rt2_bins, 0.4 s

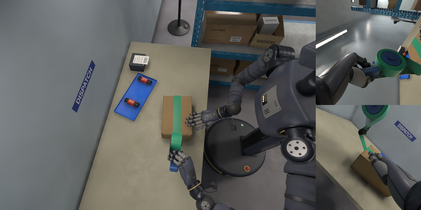R 383 26 92, 24 5 -97, 95 19 24, 30, tips 55 104 74, 27 144 97, 4 153 102, -18 145 97, -40 123 85. L 549 268 326, 74 -45 -49, 3 76 -65, 16, tips 17 -30 124, 23 -61 125, 5 -62 125, -12 -55 121, -27 -58 108. Base. Camera 554 393 1164, 10 -41 -91, -99 -9 -7

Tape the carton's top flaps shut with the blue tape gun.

0 129 128 111 128 128 128 176 128 128 128 128 128 128 128 128 128 128 128 128 128 128 128 125 134 108 109 129 131 252 127 128 129 128 129 127 128 128 128 128 129 128 128 128 128 128 128 128
